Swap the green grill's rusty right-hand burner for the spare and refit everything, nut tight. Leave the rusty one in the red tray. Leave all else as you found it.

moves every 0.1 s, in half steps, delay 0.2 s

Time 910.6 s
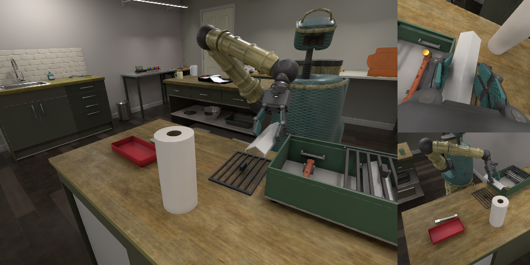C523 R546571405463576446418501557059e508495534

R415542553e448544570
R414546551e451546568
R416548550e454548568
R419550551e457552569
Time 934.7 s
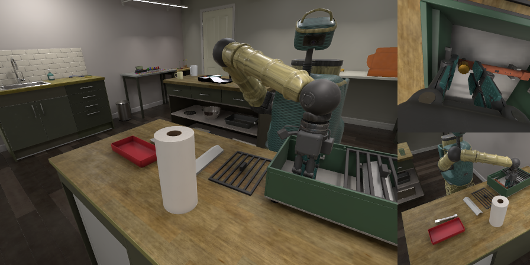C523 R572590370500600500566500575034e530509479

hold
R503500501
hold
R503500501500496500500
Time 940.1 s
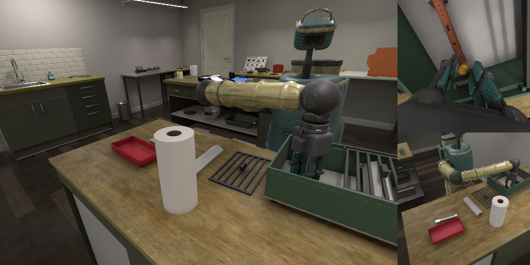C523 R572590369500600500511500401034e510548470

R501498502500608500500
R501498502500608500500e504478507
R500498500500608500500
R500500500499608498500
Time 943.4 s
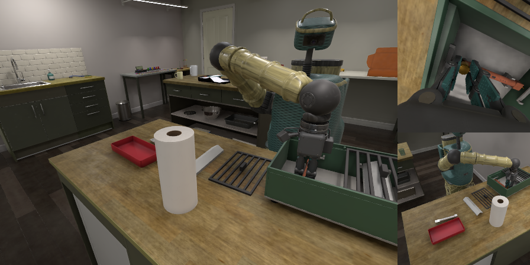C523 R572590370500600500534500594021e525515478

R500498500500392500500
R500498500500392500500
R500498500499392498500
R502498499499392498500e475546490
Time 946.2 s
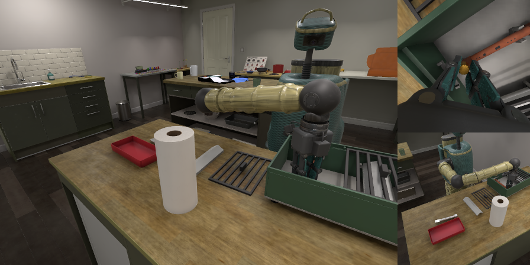C523 R571590370500600500598500522021e509558468

hold
hold
R500496500500500500512
R500500500500504500500
R500500500500524500500
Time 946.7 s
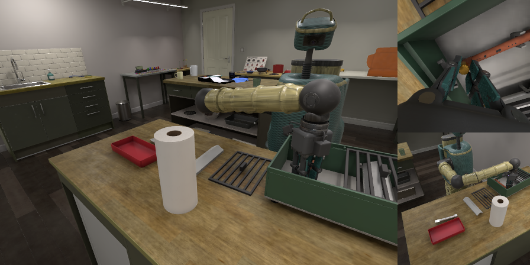C523 R571590370500600500597500523021e509558468

R502502499500550500500
R503500501500576500500
R501500502500594500500e499488506
R500500500500600500500
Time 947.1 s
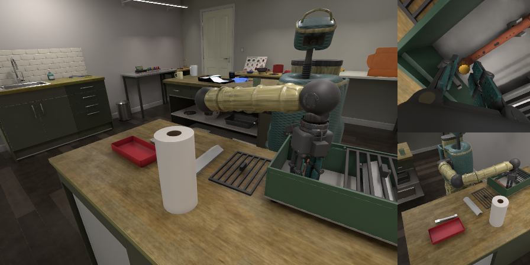C523 R572590369500600500599500489033e509556468

R500500500500602500500
R503498501500604500500
R501500502500604500500
R500500500499604498500e502484503
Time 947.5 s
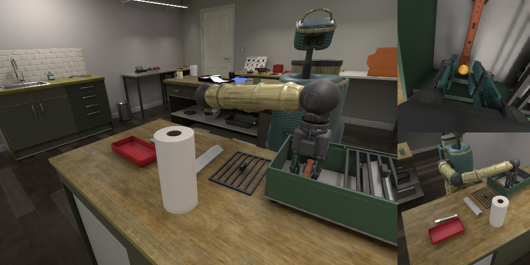C523 R572590370499600500557500418033e510552469

R500500500500604500500
R500500500500604500500
R502498499500602500500
R500498500500602500500
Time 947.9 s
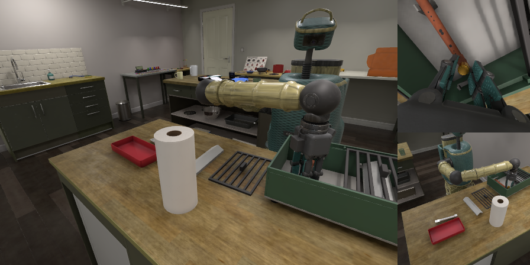C523 R572590369499600500493500400033e510547470

R500498500499604498500
R500498500499604498500e504478507
R501500502500600500500
R500500500500582500500
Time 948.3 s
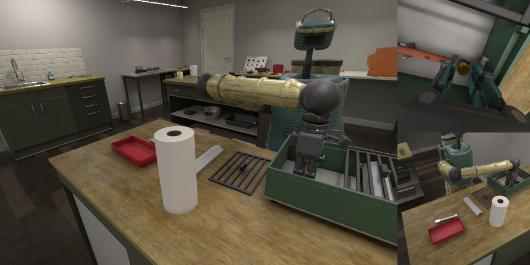C523 R572590370500600500420500440033e512541472

R500498500500560500500
R500498500500532500500
R500500500500510500500
hold
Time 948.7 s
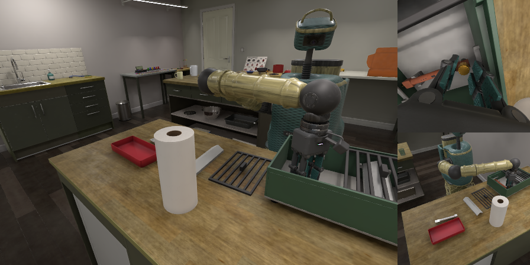C523 R572590370500600500404500473033e513538473

hold
hold
R500500500500500500467
hold
R501500502
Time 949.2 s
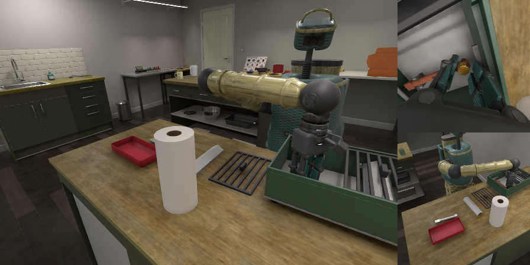C523 R572590370500600500404500474030e513538473

hold
R501500502500486500500
R501500502500462500500
R501500502500436500500
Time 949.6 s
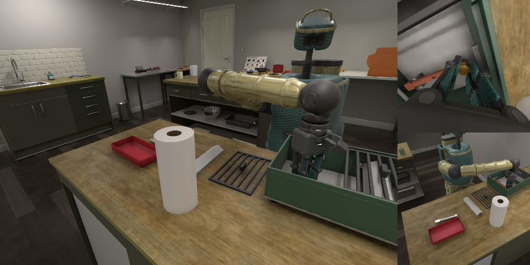C523 R572590370500600500404500473022e513538473

R501500502500414500500
R501500502500400500500
R501500502500396500500e492534491
R500500500500396500500
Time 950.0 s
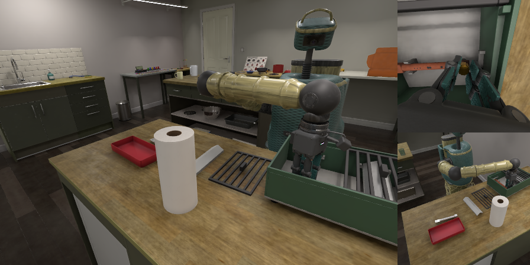C523 R572590370500600500437500422022e511542472

R500500500500396500500
R500500500500398500500
R500498500500398500500
R500498500500396500500
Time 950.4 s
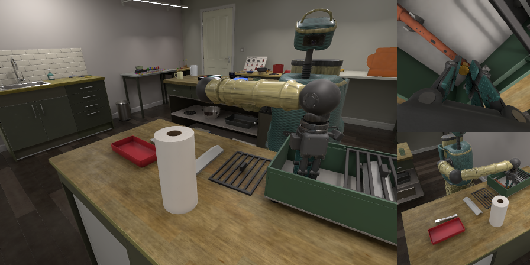C523 R572590370500600500500500400022e510548470

R500500500498396501500
R500500500498396501500e496528493
R500498500500396500500
R500498500500396500500
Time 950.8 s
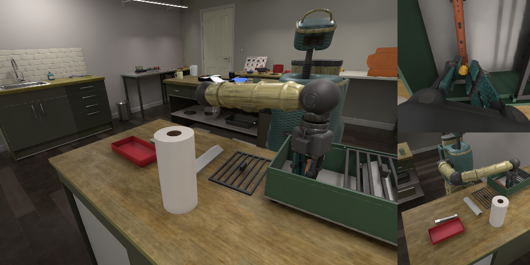C523 R572590370500600500576500435022e509553469

R502498499500396500500
R500496500500398500500
R500496500500414500500
R500496500498434501500
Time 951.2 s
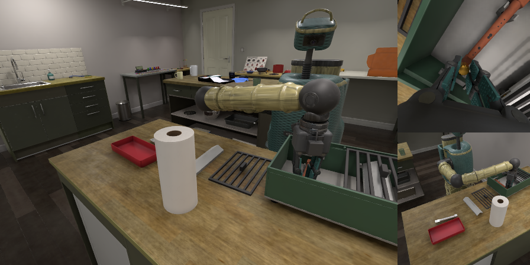C523 R571589370500600500600500506022e509557468

R502498499498460501500
hold
hold
hold
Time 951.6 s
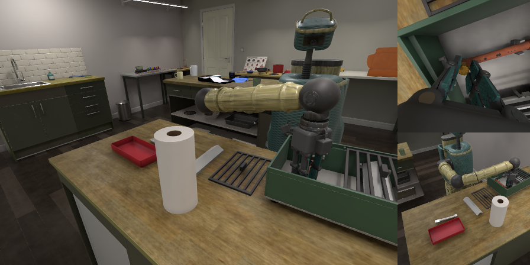C523 R571589370500600500593500538022e509558468

hold
R500490500
R500476500
R499452498e508482497
R497434495500502500500e516452502
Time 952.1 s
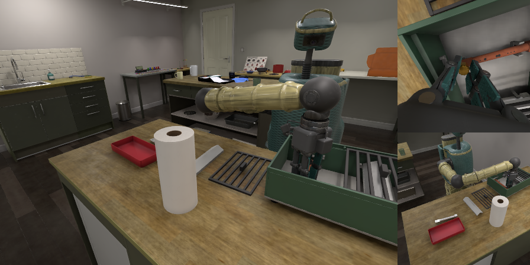C523 R571587370500600500593500537022e509556468

R490422488500508500500e523426506
R483418478500512500500e530434502
R469440463500518500500
R457474449500524500500
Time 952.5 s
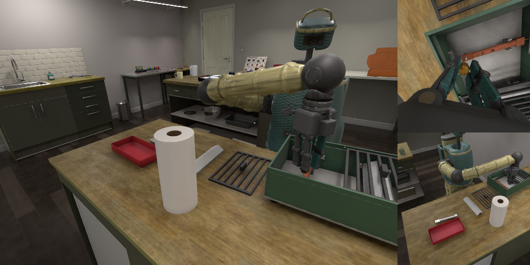C523 R568569366500600500595500531022e514545468

R447510441498530501500
R444536436498534501500
R444556436498534501500
R447568437498532501500
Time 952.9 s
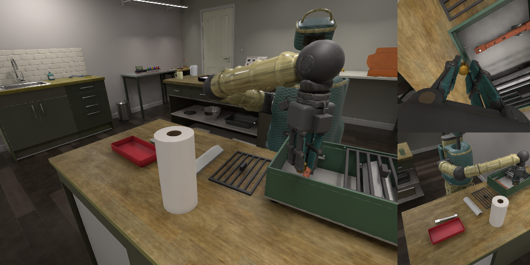C523 R558571355501600500599499512022e519544463

R448578443499530503500
R454580449499528503500
R460578454498524501500
R468572461498520501500
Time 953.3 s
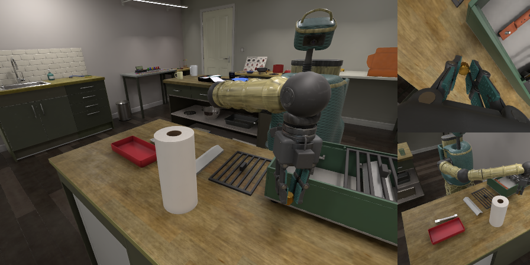C523 R546588342500600501599500488022e524552457

R475562473498514501500
R484554482498510501500
R492542491
R499532498
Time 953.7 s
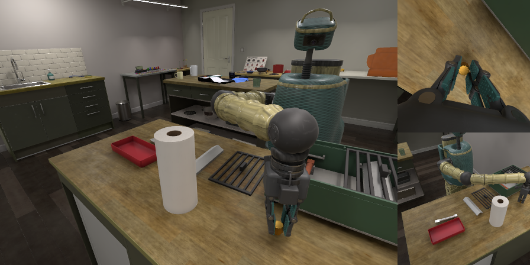C523 R541601336500600500598500478022e526559454

R501520502
R501514502
R500508500
hold
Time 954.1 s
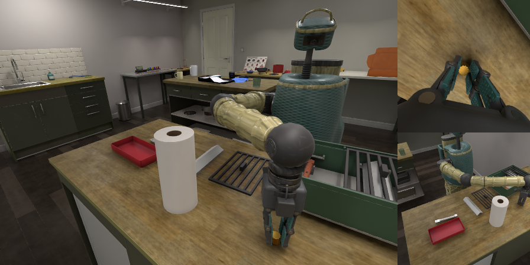C523 R542605336500600500598500478022e525562454

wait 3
R500502500500500500512
R500500500
R500500500
hold
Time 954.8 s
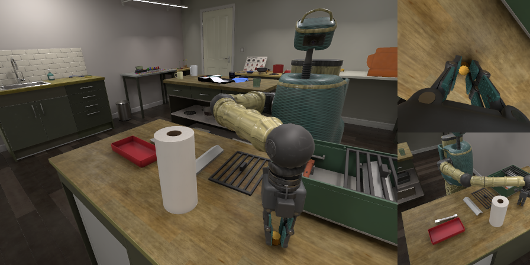C523 R542605336500600500598500478034e525562454

hold
hold
R500488500
R501474502
